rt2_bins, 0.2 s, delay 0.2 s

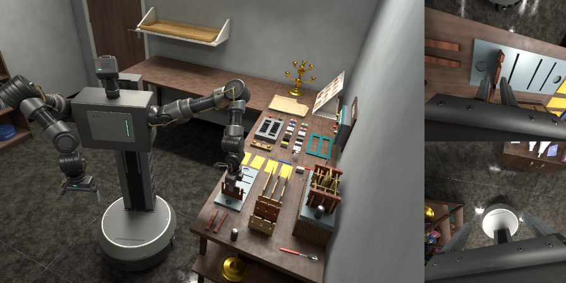R 455 -35 161, 0 0 -100, 0 -100 0, 110. L 258 610 99, -11 4 -99, -92 37 12, 22. Base. Camera 1221 489 1063, -81 0 -58, -4 100 6

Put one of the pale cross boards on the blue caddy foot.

0 128 128 128 128 128 128 0 149 142 139 127 125 128 179 128 128 128
